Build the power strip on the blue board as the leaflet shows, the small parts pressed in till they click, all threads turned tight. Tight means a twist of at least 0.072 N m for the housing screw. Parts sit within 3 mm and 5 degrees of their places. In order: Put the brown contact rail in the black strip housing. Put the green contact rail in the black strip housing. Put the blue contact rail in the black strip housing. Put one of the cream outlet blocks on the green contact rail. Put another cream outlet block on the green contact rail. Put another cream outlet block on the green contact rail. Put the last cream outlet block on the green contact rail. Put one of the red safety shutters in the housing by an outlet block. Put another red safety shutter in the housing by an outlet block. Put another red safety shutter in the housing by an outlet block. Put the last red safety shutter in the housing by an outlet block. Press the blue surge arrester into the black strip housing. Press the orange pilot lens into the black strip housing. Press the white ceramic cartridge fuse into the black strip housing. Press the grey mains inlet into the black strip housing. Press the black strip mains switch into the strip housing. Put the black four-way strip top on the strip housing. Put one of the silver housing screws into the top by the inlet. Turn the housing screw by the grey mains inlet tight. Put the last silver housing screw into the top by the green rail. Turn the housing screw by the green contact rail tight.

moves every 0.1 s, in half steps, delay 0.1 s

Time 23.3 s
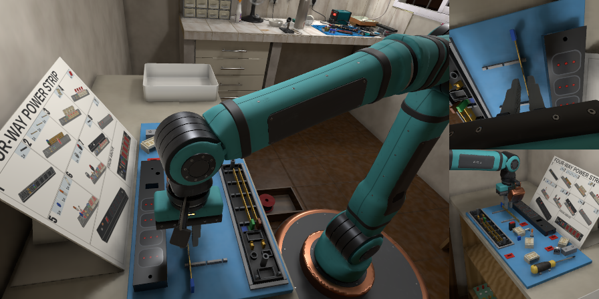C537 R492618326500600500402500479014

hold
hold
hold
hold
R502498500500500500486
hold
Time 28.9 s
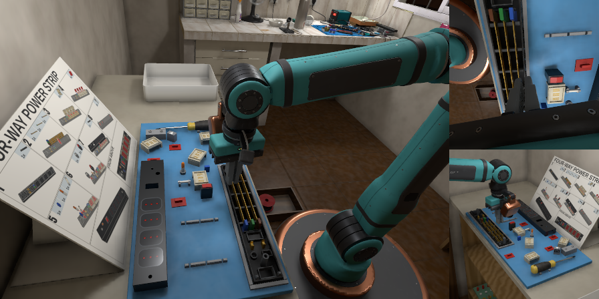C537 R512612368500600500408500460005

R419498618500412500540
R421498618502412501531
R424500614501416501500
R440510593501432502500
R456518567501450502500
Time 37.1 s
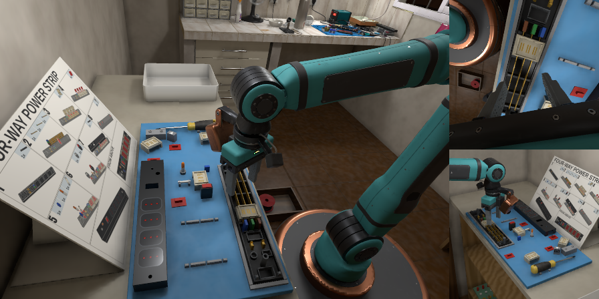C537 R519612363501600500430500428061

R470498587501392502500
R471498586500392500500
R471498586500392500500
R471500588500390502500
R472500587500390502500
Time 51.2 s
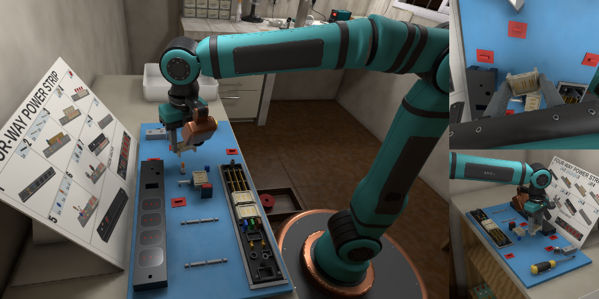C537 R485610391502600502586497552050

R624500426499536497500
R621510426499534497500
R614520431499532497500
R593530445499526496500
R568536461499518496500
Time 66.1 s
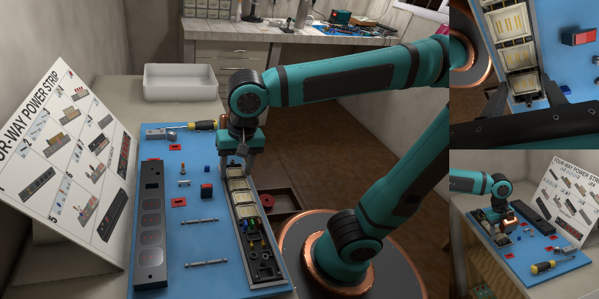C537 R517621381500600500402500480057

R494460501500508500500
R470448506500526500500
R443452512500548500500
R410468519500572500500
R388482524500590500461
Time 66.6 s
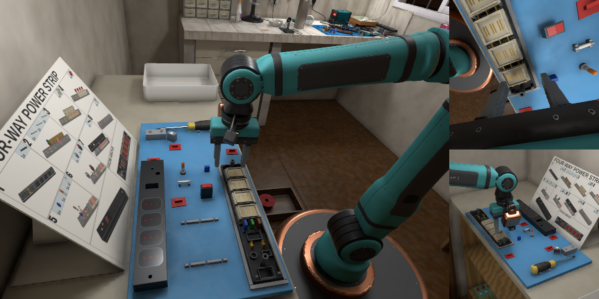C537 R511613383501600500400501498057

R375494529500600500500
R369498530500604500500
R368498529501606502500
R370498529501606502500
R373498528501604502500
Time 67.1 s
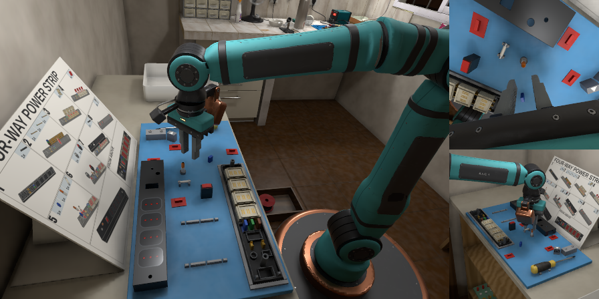C537 R484612388501600500425501567018

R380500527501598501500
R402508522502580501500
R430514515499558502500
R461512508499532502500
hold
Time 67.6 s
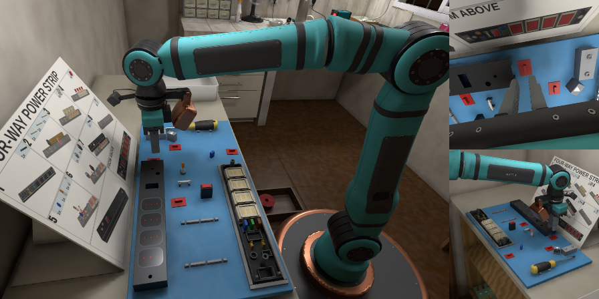C537 R462614393501600500477500597018

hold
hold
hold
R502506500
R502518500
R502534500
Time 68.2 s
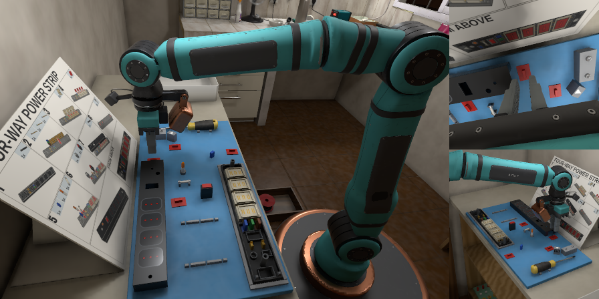C537 R461614394500600500480500598018

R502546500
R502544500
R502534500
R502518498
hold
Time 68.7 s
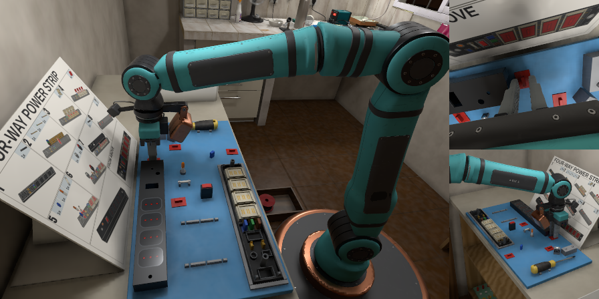C537 R461623394500600500480500598018

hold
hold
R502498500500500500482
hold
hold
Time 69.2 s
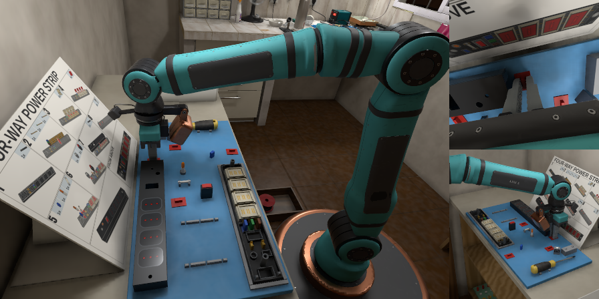C537 R461624394500600500480500598005

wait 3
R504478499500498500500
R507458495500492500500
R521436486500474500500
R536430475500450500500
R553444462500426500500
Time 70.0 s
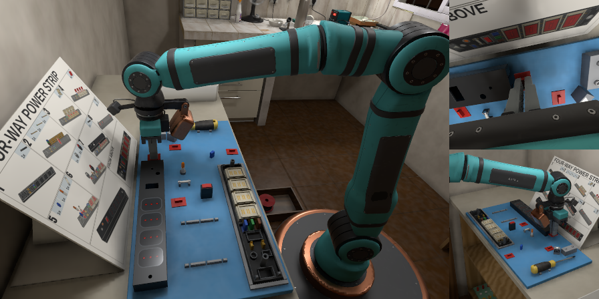C537 R462619393500600500475500597005

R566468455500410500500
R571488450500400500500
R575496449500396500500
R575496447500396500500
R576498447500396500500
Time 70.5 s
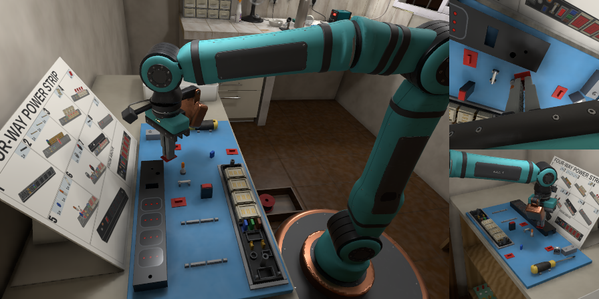C537 R475612384500600500422500562005

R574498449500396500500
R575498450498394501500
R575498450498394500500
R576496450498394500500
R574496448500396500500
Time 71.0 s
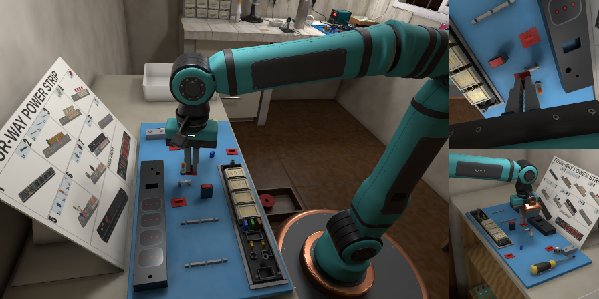C537 R490612373500600500401500489005

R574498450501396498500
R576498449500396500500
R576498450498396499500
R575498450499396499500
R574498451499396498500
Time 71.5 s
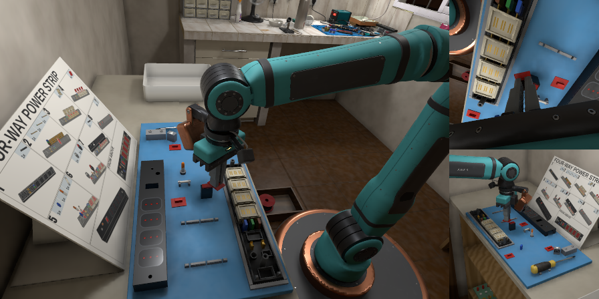C537 R506612362500600501437500422005

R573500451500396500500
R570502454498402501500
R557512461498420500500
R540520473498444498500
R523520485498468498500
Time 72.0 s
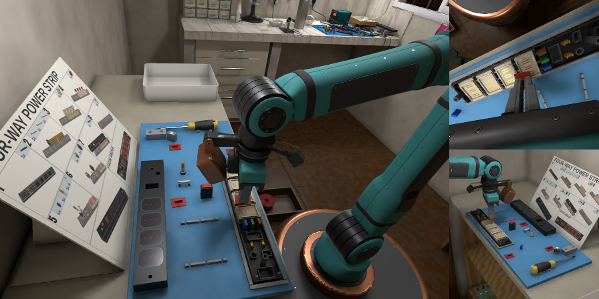C537 R521613352500600501506501400005

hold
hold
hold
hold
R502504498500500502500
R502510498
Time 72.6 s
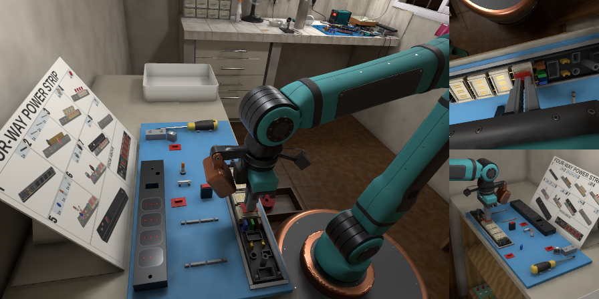C537 R524615350501600500520500402005

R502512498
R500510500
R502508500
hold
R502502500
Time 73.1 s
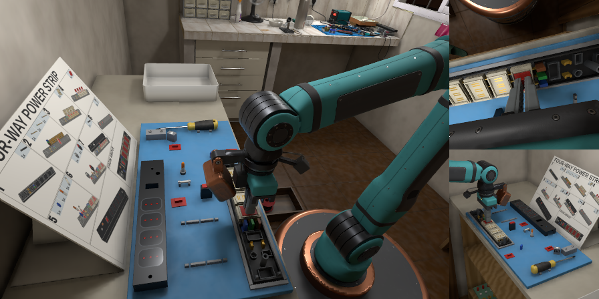C537 R524618349500600500520500402005

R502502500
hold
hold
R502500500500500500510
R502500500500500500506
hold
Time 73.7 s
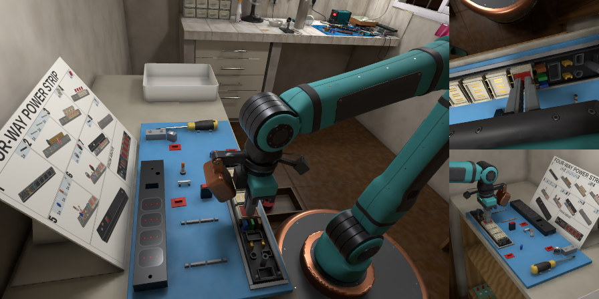C537 R524618349500600500520500402010

hold
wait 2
R500484500
R498470502
R481460504
R462462508500498500500
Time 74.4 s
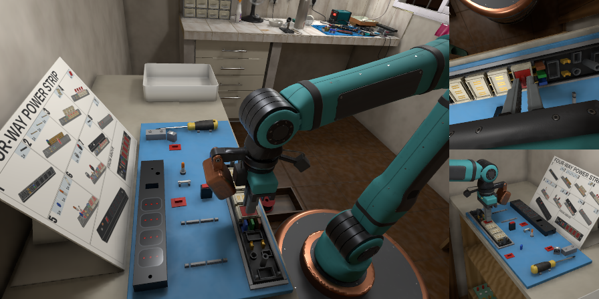C537 R523615350500600500520500402011

R427474516
R399488522502496500507
R380496526
R376498526500496500500
R377498526500496500500
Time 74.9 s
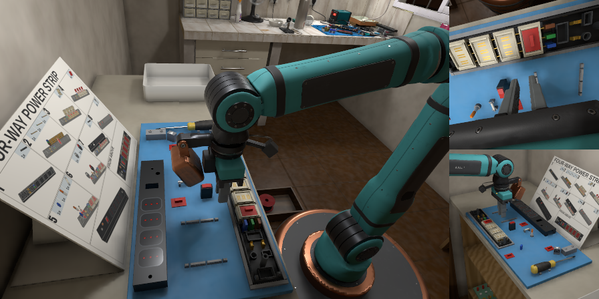C537 R505612353500600500522500402018

R386500525500496502500
R409508520501496502500
R435514515
R467512508
hold
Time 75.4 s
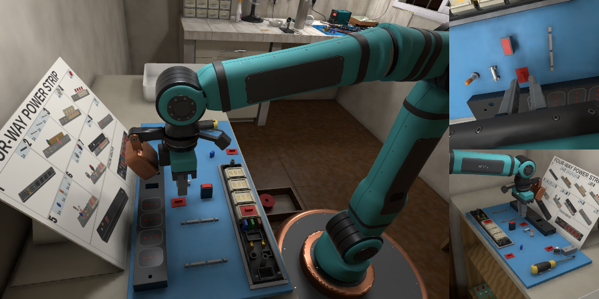C537 R484613358500600500525500403018

R498500501
hold
hold
R502498500
hold
R502506500
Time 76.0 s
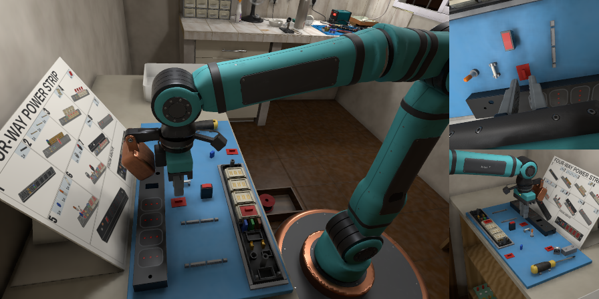C537 R483614358500600501525501403018

R502516500498500500500
R502534500
R502546500
R502544500
R502534500
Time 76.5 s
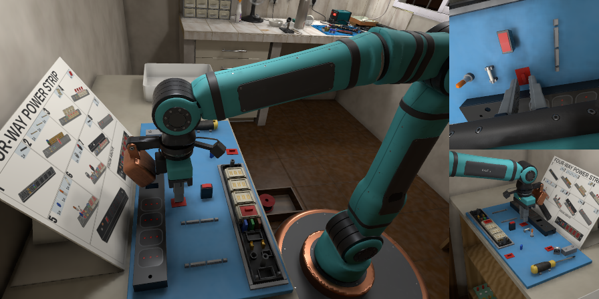C537 R483620358500600500525500403018

R502518500
hold
hold
hold
R502498500500500500482
hold
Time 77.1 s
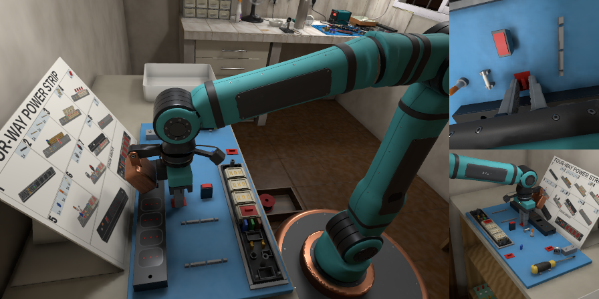C537 R483624358500600500525500403018

hold
hold
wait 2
R506478501
R516458502
R545438503500502500500
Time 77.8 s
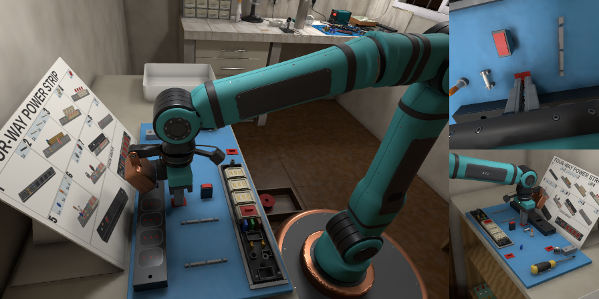C537 R483623358500600500525500403005

R577430505
R610446507500504500500
R630468507500504500500
R640490509500506500500
R635500509
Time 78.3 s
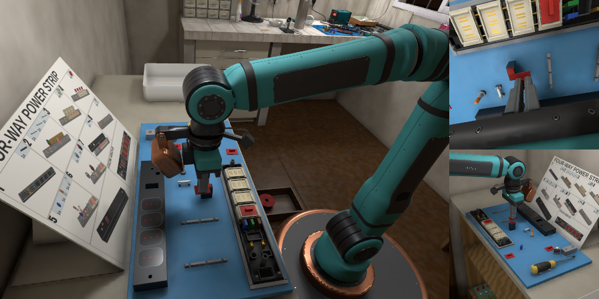C537 R500612359499600500523500403005

R611512507500504498500
R579520505
R544518503
hold
hold
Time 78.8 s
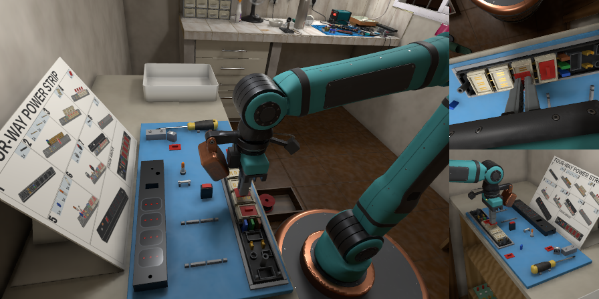C537 R521615360500600500520500402005

hold
hold
R502504498500500502500
R502512498
R502514498
R500512500
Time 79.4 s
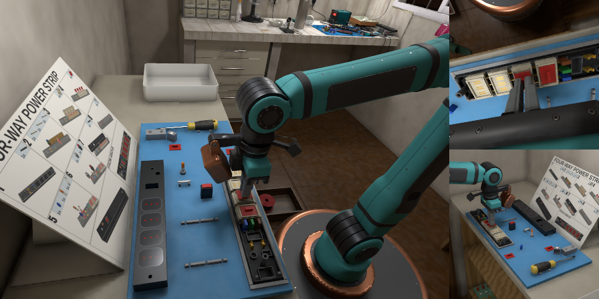C537 R522616360500600500520500402005

R500506500
R502504500
R502502500
R502502500
hold
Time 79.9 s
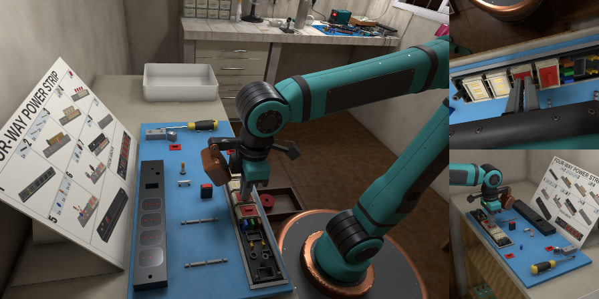C537 R522618360500600500520500402005

hold
R502500500500502500510
R502500500500502500506
hold
hold
hold
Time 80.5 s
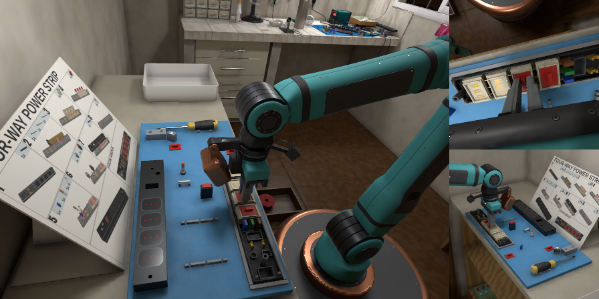C537 R522618360500600500519500402011

hold
R500482500
R497466504
R484458519
R466464540
R440478566
R420488584500500500507
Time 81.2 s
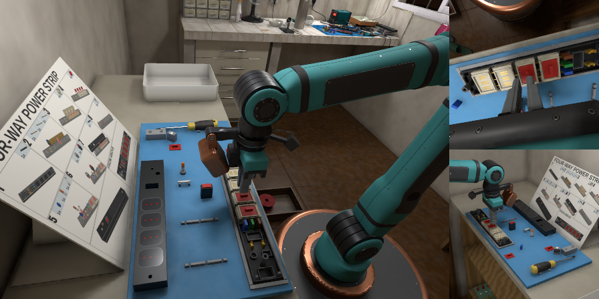C537 R519613363500600500519500402011

R410496596
R406498604
R406500606
R404500605
R404500604502502500500
